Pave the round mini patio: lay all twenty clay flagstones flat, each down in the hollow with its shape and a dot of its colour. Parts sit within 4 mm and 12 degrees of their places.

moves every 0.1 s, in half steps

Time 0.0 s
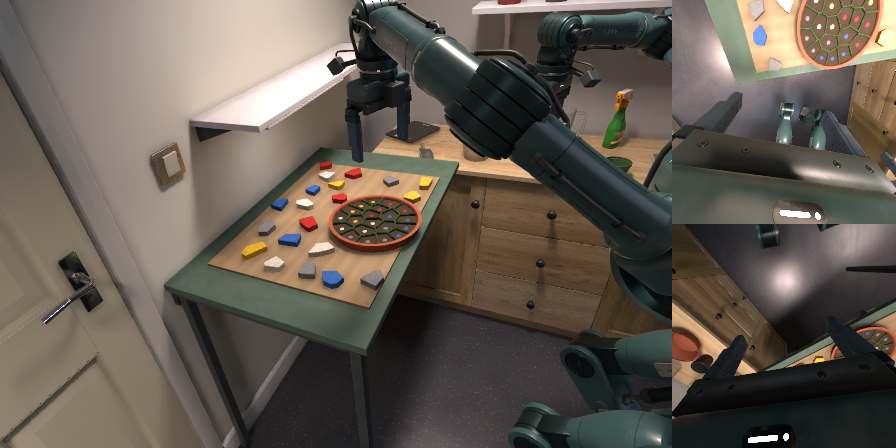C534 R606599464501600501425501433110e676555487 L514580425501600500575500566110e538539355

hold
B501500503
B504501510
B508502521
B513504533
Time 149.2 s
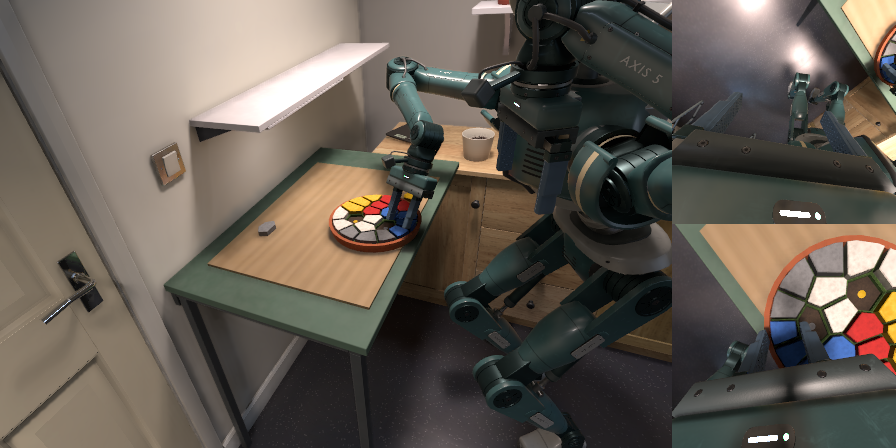C534 R526643458465589471435500576044e541578546 L556574370500600500495500600110e603554323

R519494553504462495500e549488570
R526500571508450494500e563490580
R531502581512442491500
R533504588516438491500
R532504590520438490500
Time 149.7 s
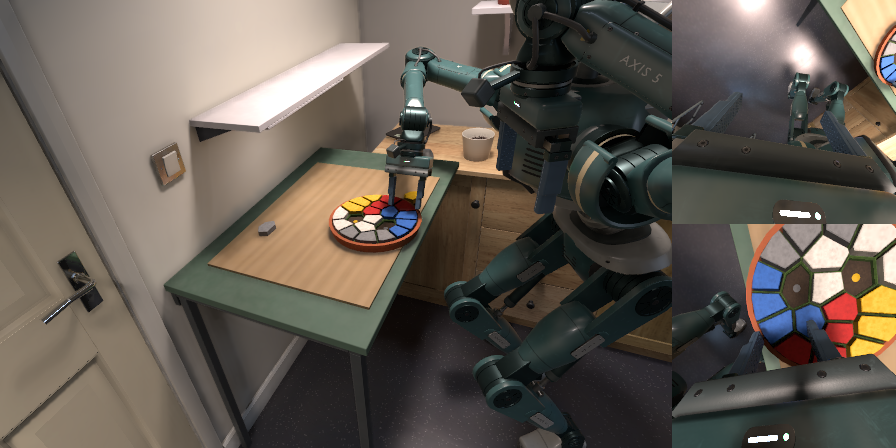C534 R532643475484593468410500543061e557577565 L556574370500600500495500600110e603554323

R531506592527436490500
R531506594532438492500
R527508592536440496500
R523506578534448501500e519492511
R516506563529460502500e513490507
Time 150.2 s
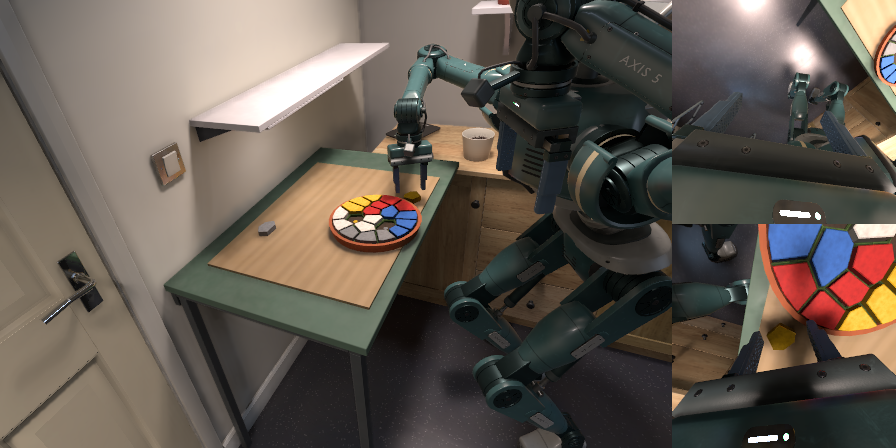C534 R540644498501599489400500492061e567577572 L556574370501600500495500600110e603554323

R509504541520474503500
R504502525513484500500
R502500513506492500500
R502500507504496501500
hold
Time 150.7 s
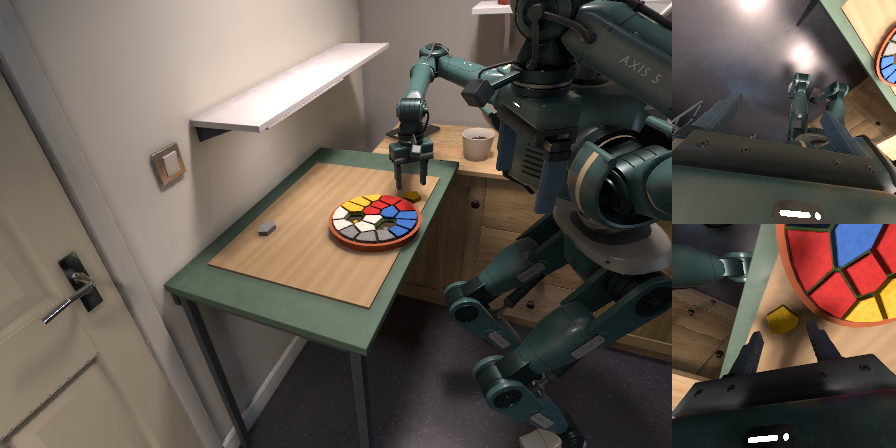C534 R542645505500600500403500477061e569577573 L556574370500600500495500600110e603554324

hold
hold
R500516500
R500532500
R500534500
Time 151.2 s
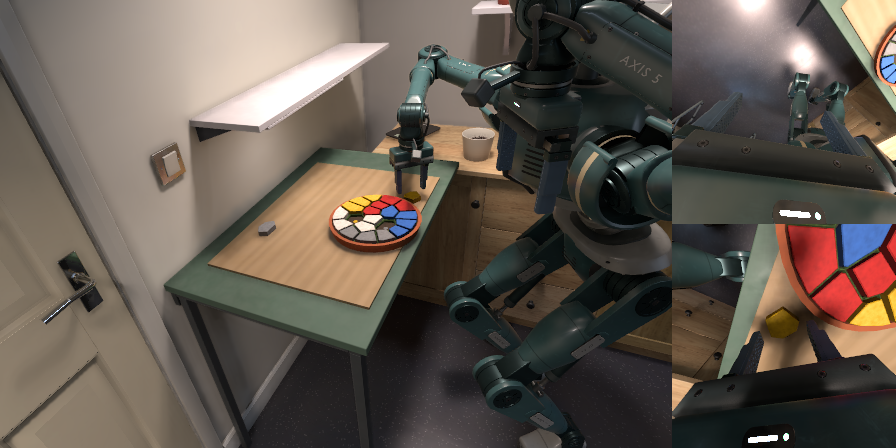C534 R542649505500600500403500478061e568578573 L556574370500600500495500600110e603554324

R500528500
R500518500
R500512500500500500493
R500506500
R500504500
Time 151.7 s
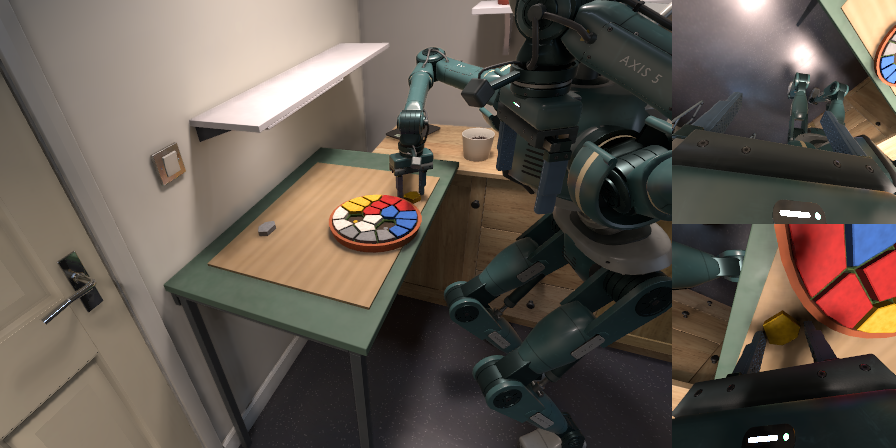C534 R542653505500600500403500478054e567579573 L556574370500600500495500600110e603554324

R500502500500500500493
hold
R500500500500500500493
hold
hold
hold
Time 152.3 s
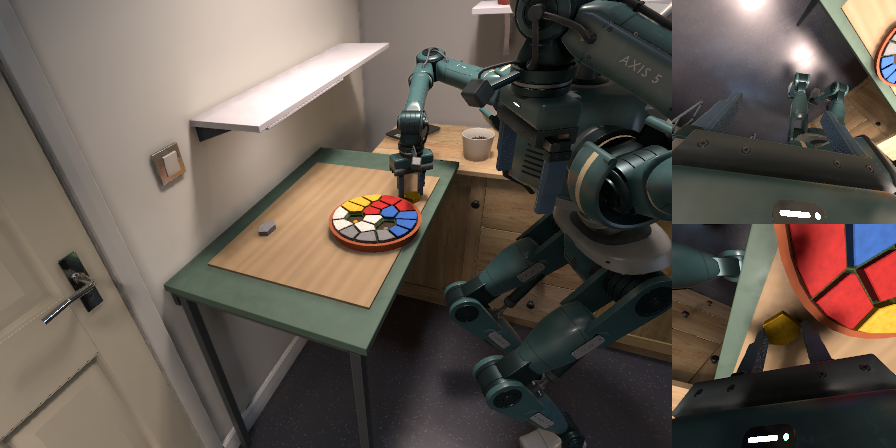C534 R542653505500600500403500478047e567579573 L556574370500600500495500600110e603554324

R500486500
R500472500500502500500
R493462495500514500500
R483462488500530500500
R473464480500548500500e476474479
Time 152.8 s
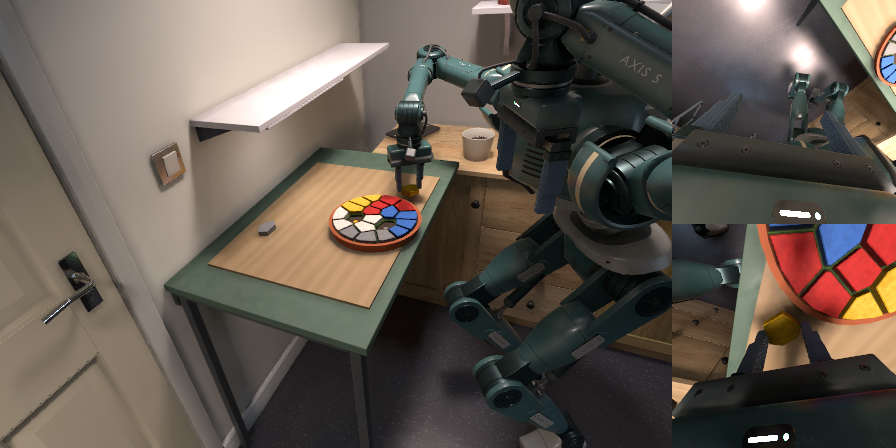C534 R539645503500600500400500492047e567577572 L556574370500600500495500600110e603554324

R464468475500562500500e469472474
R459482471498572499500e466478471
R458494470498576499500
R458500470500578500500
R458500470500578500500
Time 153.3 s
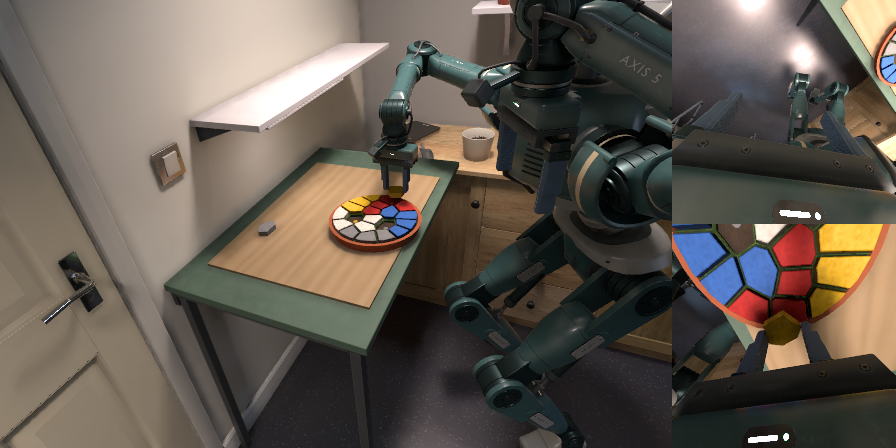C534 R529642496501600500417500555047e558572564 L556574370501600500495500600110e603554323

R458500470499578502500
R458500470499578502500e468488463
R458500470500580500500e469486461
R458500470500580500500
R458502468500578500500
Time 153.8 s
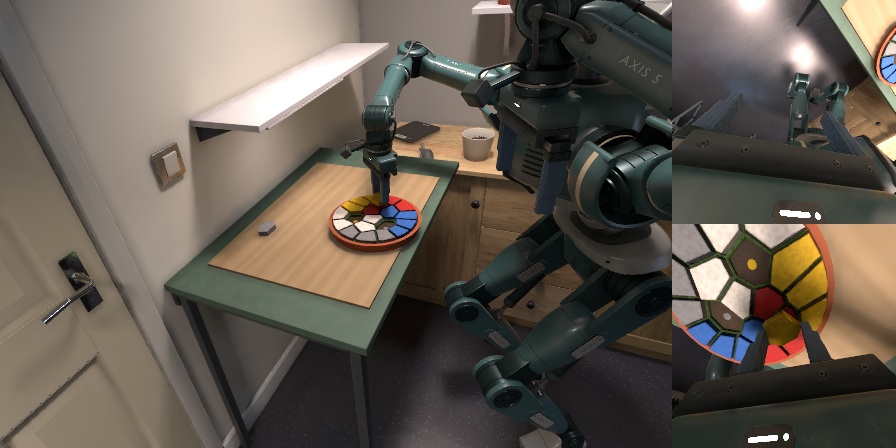C534 R517642488500600500473500596047e549570555 L556574370500600500495500600110e603554323

R458502470500578500500
R458500470500578500500
R458500470500578500500
R459502471500576500500e477492458
R461504471500572500500
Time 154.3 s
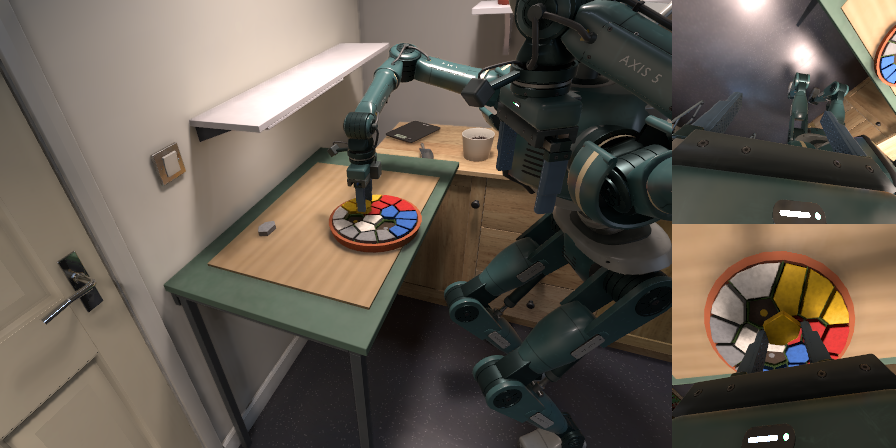C534 R506643480501600501542499591047e542569544 L556574370500600500495500600110e603554324

R466502475500562500500
R474502482500548500500
R483500488500532500500
R490500492500520500500
hold
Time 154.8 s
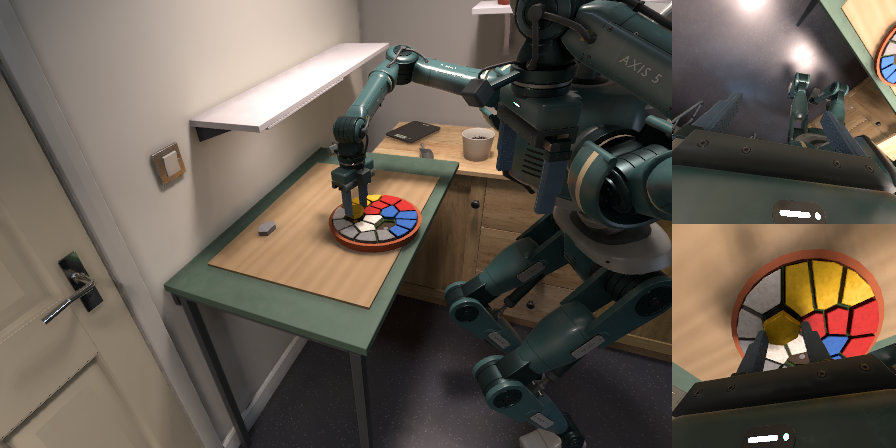C534 R501643476501600501569499572047e539569538 L556574370500600500495500600110e603554323

R498500499499504502500
hold
hold
R500508500
R500514500
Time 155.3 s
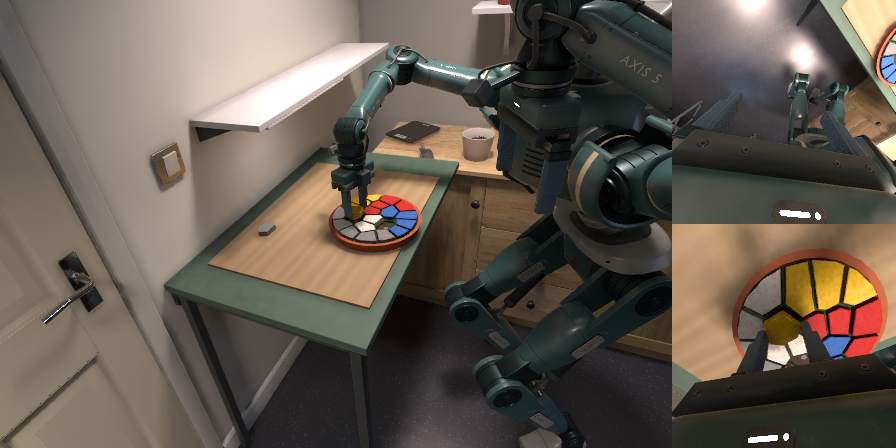C534 R501644476500600500570500571047e539569538 L556574370500600500495500600110e603554323

R500518500
R500516500
R500514500
R500508500
R500504500
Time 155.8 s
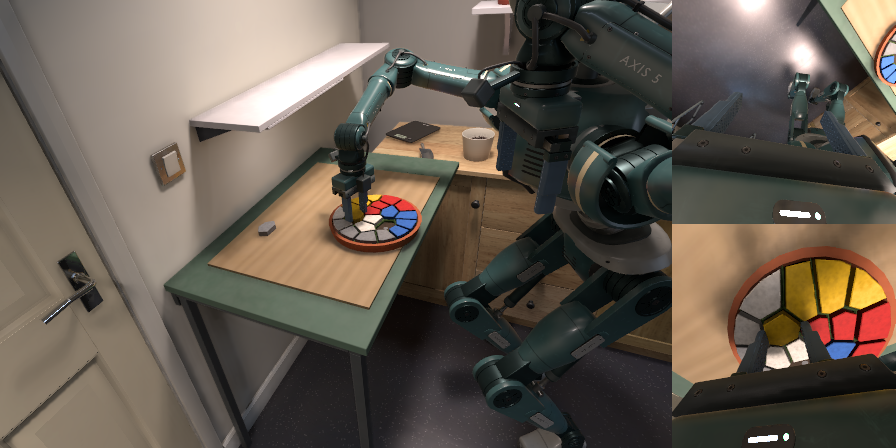C534 R501648476500600500570500571047e538571538 L556574370500600500495500600110e603554323

R500502500501500498510
R500500500501500498505
hold
hold
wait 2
R500486500
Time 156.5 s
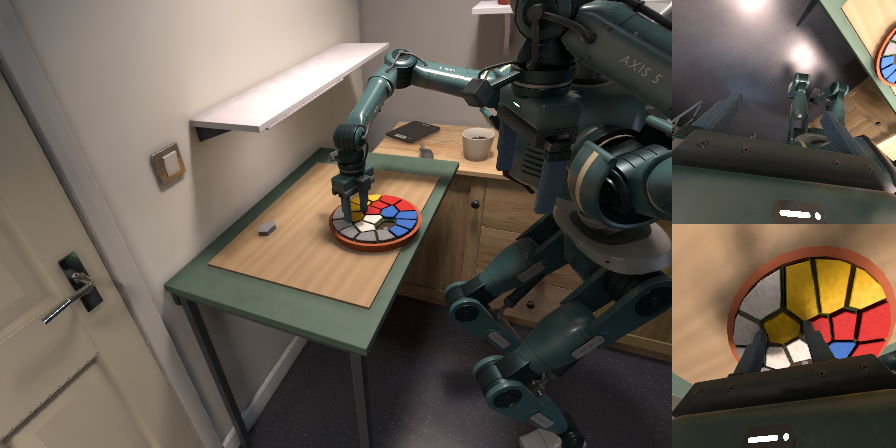C534 R501648476501600501570499571052e538571537 L556574370500600500495500600110e603554323

R497476501501498503500
R478476503507492509500
R456488506514482515510
R423494507519470524500
R401498510523460531500
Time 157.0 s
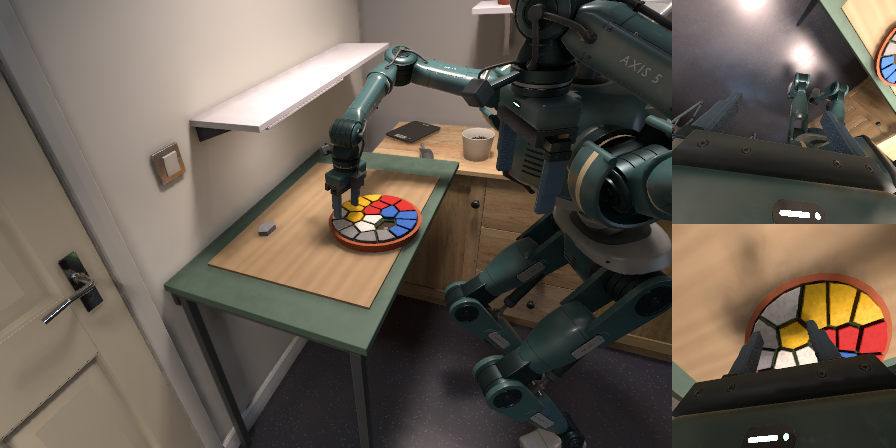C534 R492643477490599509561499580062e537568533 L556574370500600500495500600110e603554323

R387498509521454535500e488498462
R381500507517452536500e490504469
R379498506512452532500e491514478
R382500505509452529500
R384502504506452525500
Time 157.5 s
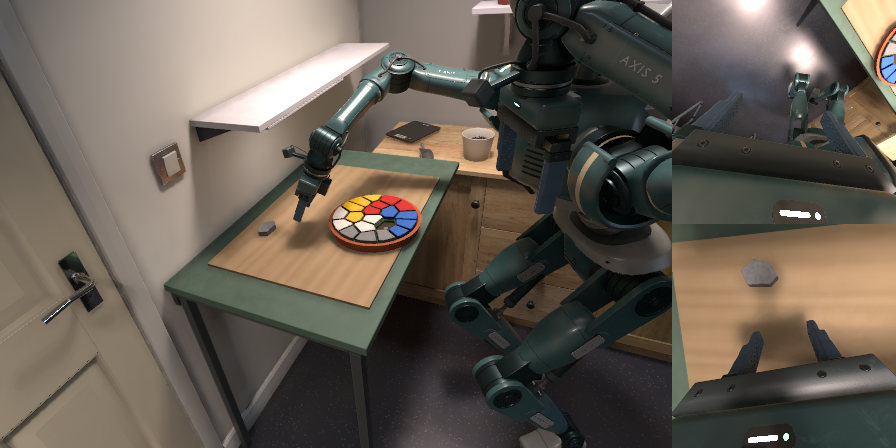C534 R465643479461591512527499596062e534571526 L556574370500600500495500600110e603554324

R389504501503452522500
R407504499500460517500
R428504500499470510500
R453504500498480506500
R472504501499486504500
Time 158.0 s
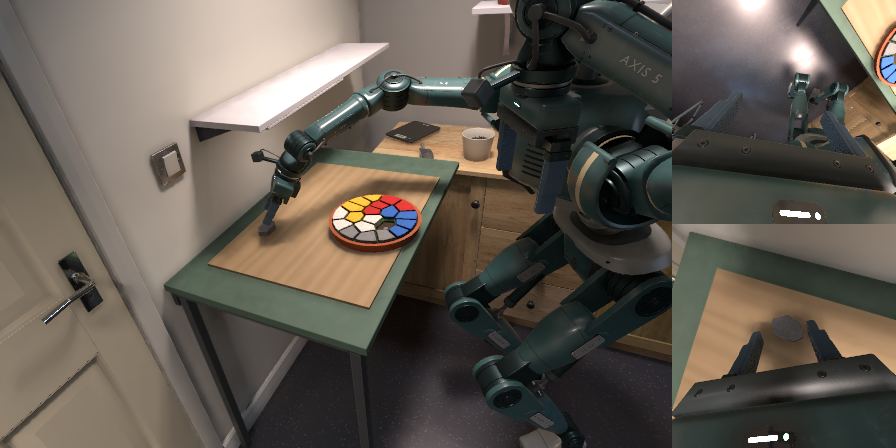C534 R440644479447585496491499600062e531581521 L556574370500600500495500600110e603554324

R485502499
hold
R498500499
hold
hold
R500500500500498500500
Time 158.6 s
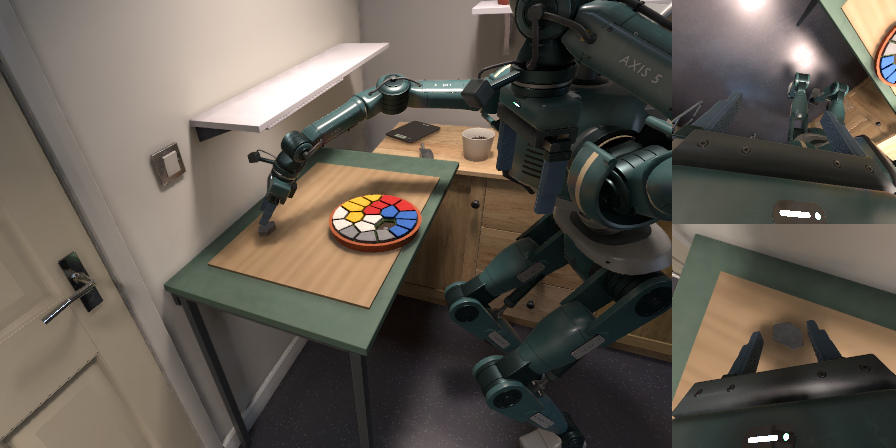C534 R438644479446584494488499599062e531583520 L556574370500600500495500600110e603554324

hold
R500500500500500500500
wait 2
R500516500
R501530498
R501536498
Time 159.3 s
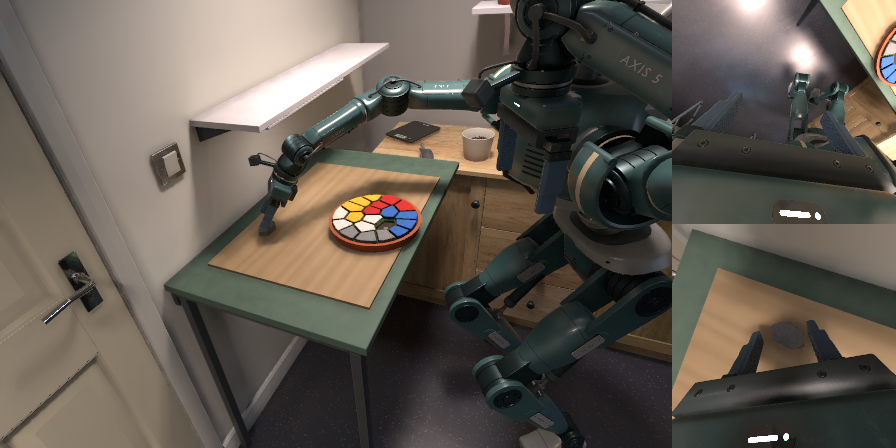C534 R438647479446584494488499599062e531584520 L556574370500600500495500600110e603554324

R500526500
R499520502
R499512502500500500493
R500506500
R500502500500500500493
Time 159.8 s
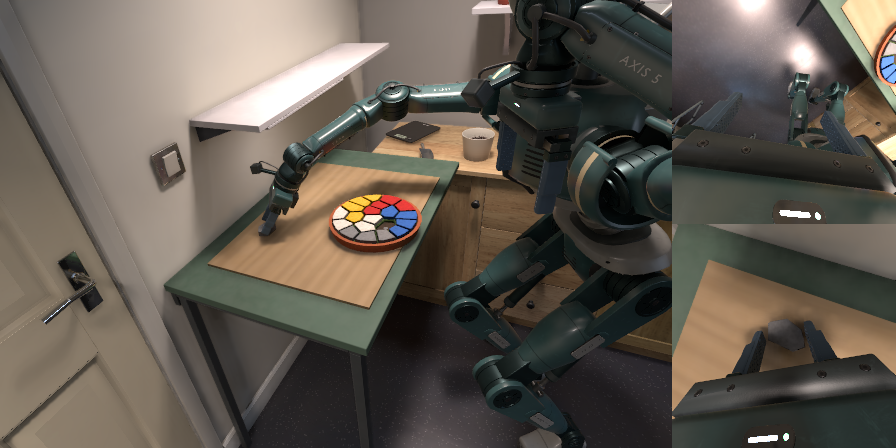C534 R438652479446584494488499599055e531587519 L556574370500600500495500600110e603554324

R500502500
R500502500500500500493
R500500500
hold
R500498500
R500486500500500500493
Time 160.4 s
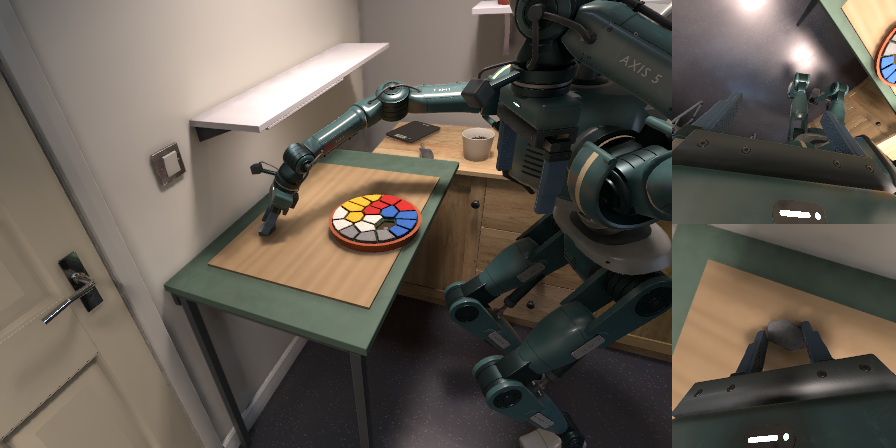C534 R438652479446584494488499599048e531587519 L556574370500600500495500600110e603554324

R503470499500498500504
R512460496500486500500
R524458492499472502500
R541462487499456502500
R553468483500442500500
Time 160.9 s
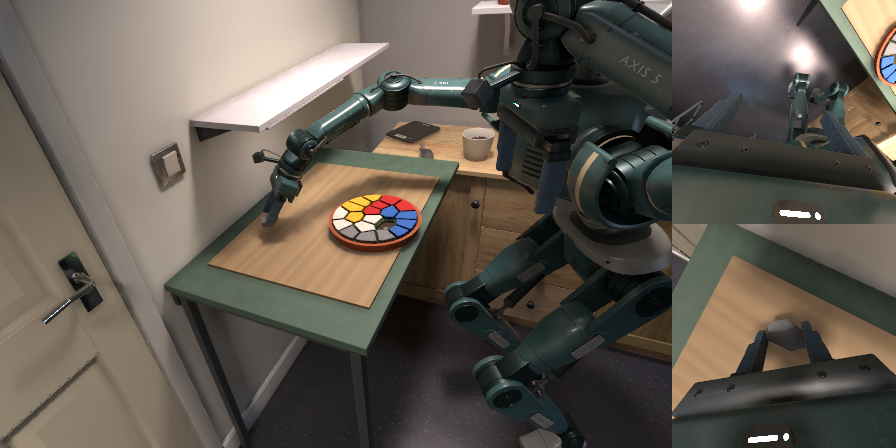C534 R442644478447584487474499597048e533582528 L556574370501600500495500600110e603554324

R562480482500432500500e518500562
R568492482500428500500e519508555
R571500480500426500500
R572502481500426500500
R572502481498426499500
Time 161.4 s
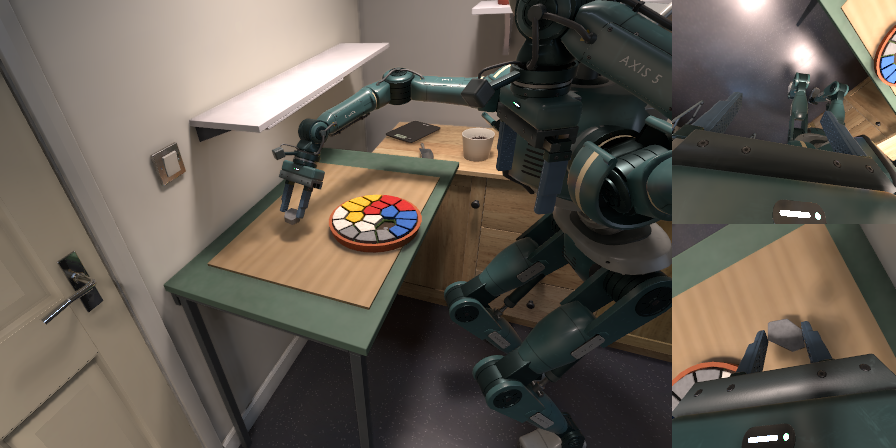C534 R459641473465584459423499564048e538584541 L556574370501600500495500600110e603554324

R574502484498426499500
R573502486500426500500
R573502486500426500500
R574500488500426500500
R574502488500426500500
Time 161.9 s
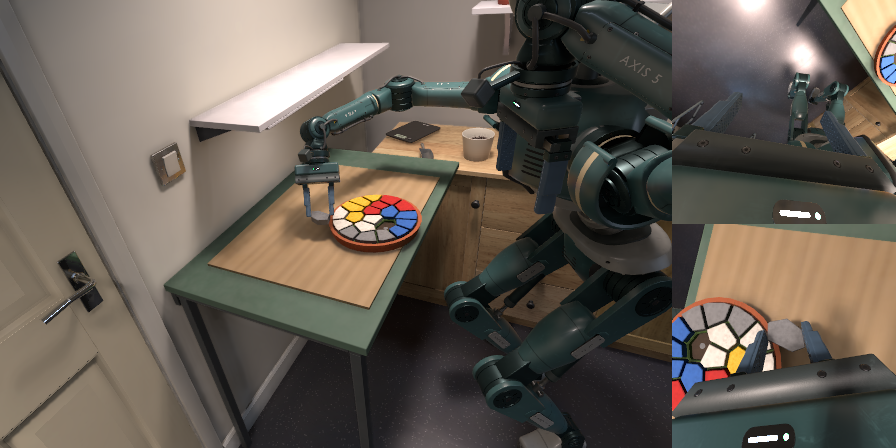C534 R478641469498584445400500502048e539590544 L556574370501600500495500600110e603554324

R574502490500426500500
R574502490501426498500e488502474
R572502494502426501500e488498474
R572502494502426501500e490496475
R572504496500426500500
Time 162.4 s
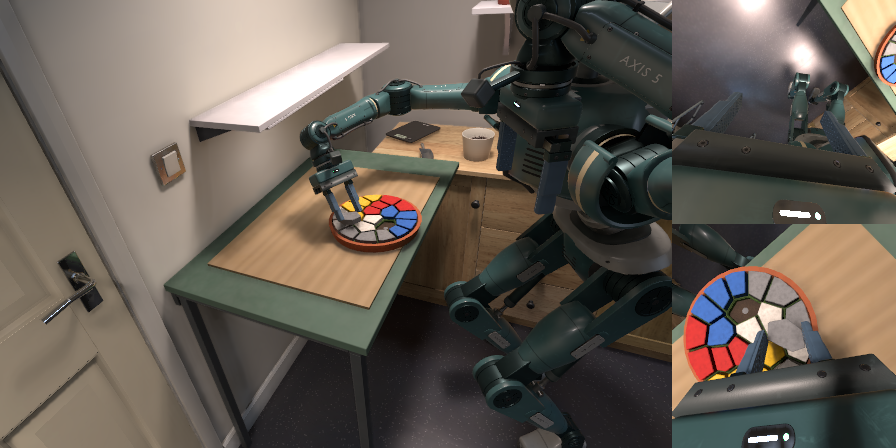C534 R497641467533584456420500440048e536591538 L556574370500600500495500600110e603554323

R569500497500426500500
R566500498500428500500
R565502497502432501500
R554504498503444499500
R540502499501456498500
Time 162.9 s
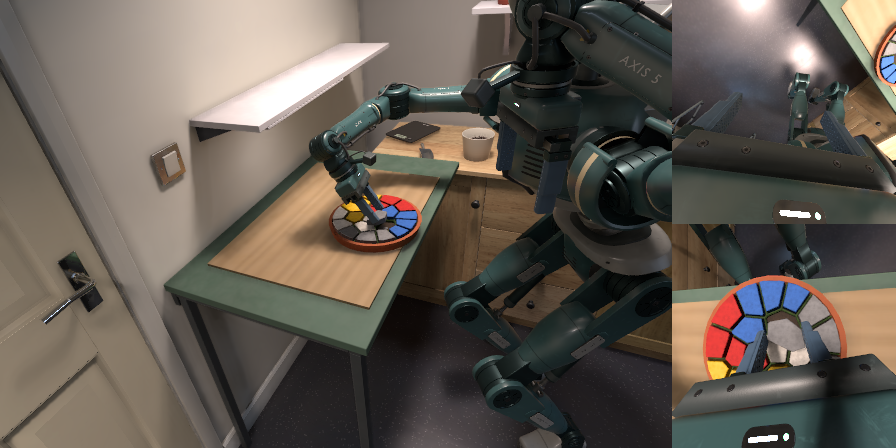C534 R516642466553584488476501403048e534591531 L556574370500600500495500600110e603554324

R525502500500470500500
R515500501500482500500
R507500498500492500500
R503500499500496500500
hold
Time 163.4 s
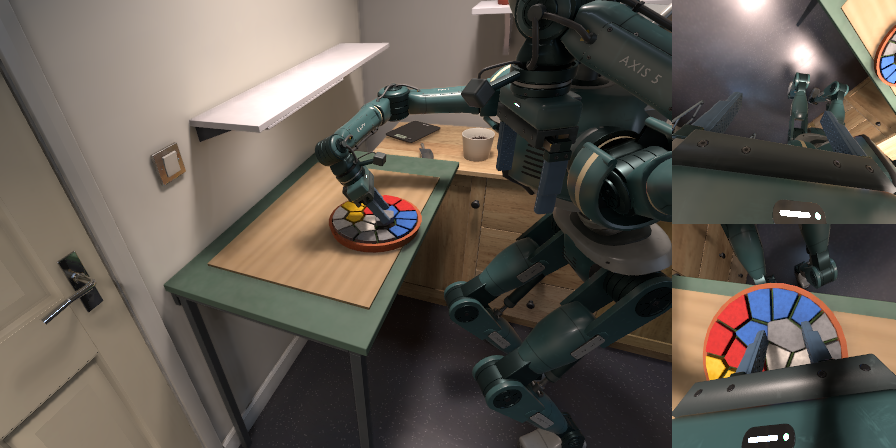C534 R520642466555584497493501400048e533591529 L556574370500600500495500600110e603554324

hold
R500506500
R501514498
R500518500
R500516500
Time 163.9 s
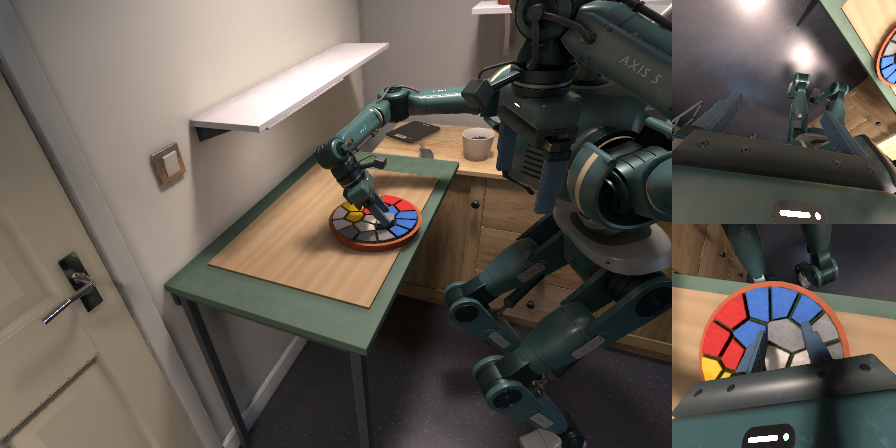C534 R520644466555584497493501400048e533593529 L556574370500600500495500600110e603554324

R500512500
R500508500
Re500492500
R500502500500498500510
R500500500500498500505
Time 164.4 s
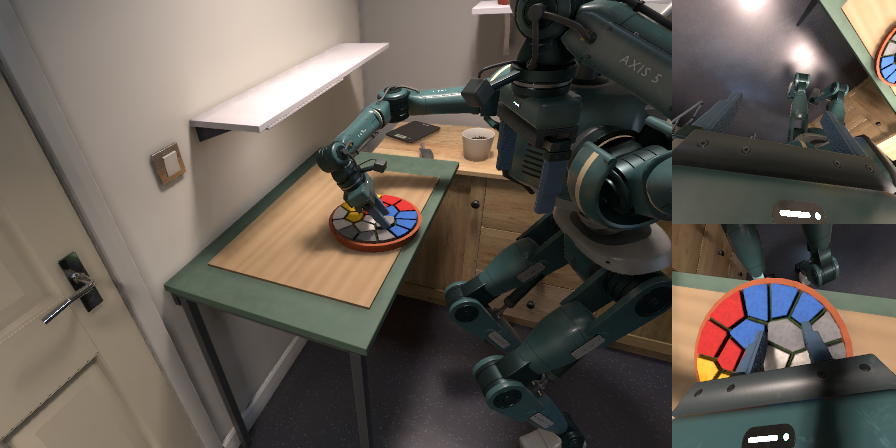C534 R520646466555584497493501400053e533592528 L556574370500600500495500600110e603554324

R500500500500500500500
hold
hold
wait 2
R500488500
R504474499
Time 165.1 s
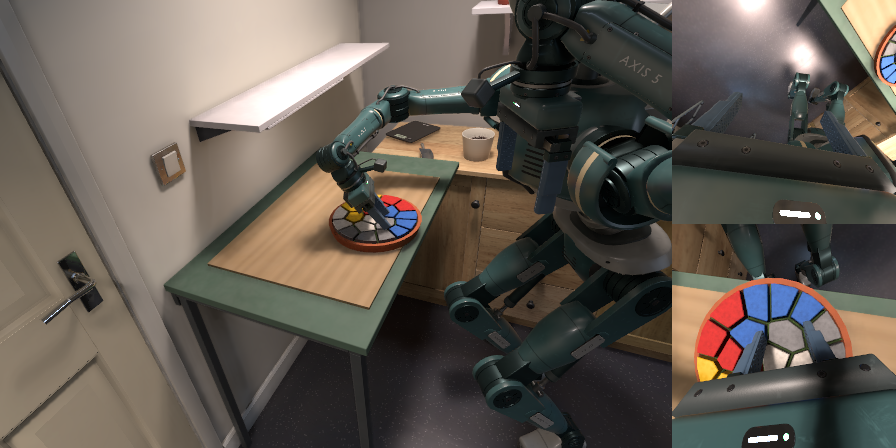C534 R520646466555584497493501400053e533592528 L556574370501600500495500600110e603554324

R521456495
R543448488500500500540
R569450480500500500540
R590462474501500498540
R602478470501500498540
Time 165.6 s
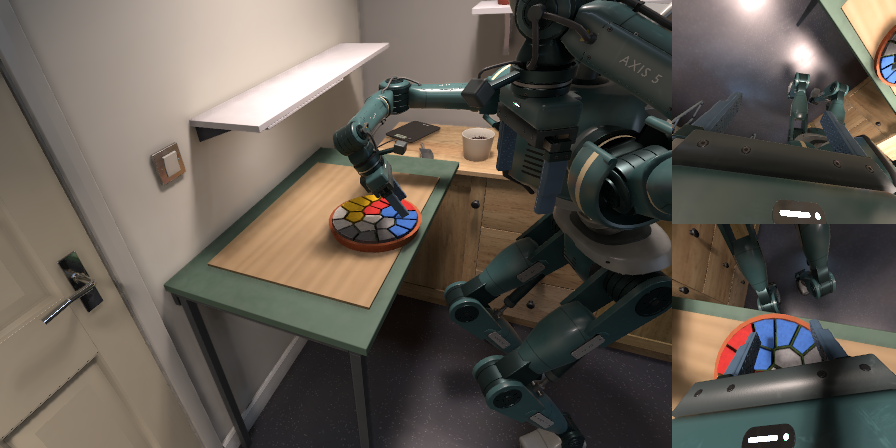C534 R533634462554584497493501400074e534587532 L556574370501600500495500600110e603554324

R607492468501500498536e501492503
R609498467
R609500468
R595500472
R574502477
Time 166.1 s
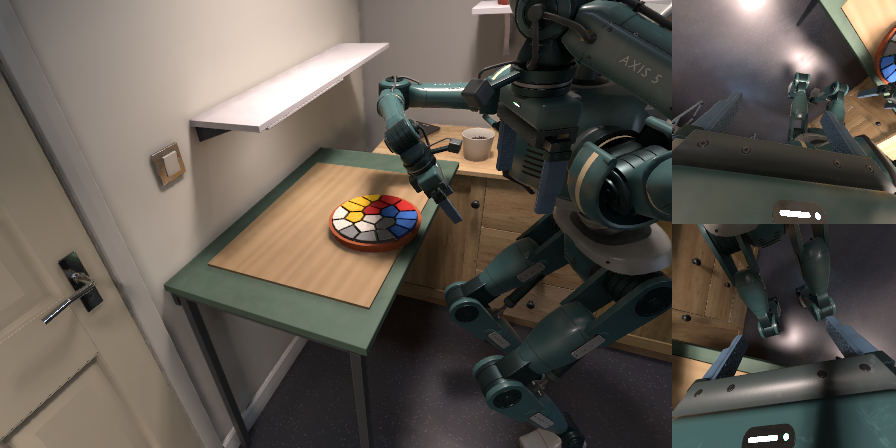C534 R560633454555584497493501400110e534587530 L556574370501600500495500600110e603554324

R550502486
R531500492
R515500495
hold
hold
